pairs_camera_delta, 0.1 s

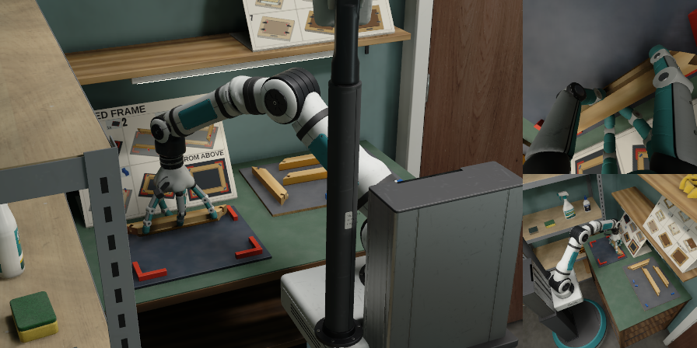R -218 111 1933, 4 90 43, -36 -39 85, 30, tips 0 -24 146, 89 -29 145, 13 18 146, -13 18 146, -89 -29 145. Base. Camera 976, -2 -90 -44

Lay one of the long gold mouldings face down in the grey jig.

position x=+0 y=+1 z=+1 rotation rx=+0.0 ry=-0.1 rz=+0.2 grip=-15 thumb thumb_x=+0 thumb_y=+8 thumb_z=-4 index index_x=+0 index_y=+0 index_z=+0 middle middle_x=+0 middle_y=-5 middle_z=-2 ring ring_x=+1 ring_y=-5 ring_z=-3 little little_x=+0 little_y=+0 little_z=+0 | base forward=+0 left=+0 turn_left=+0.0
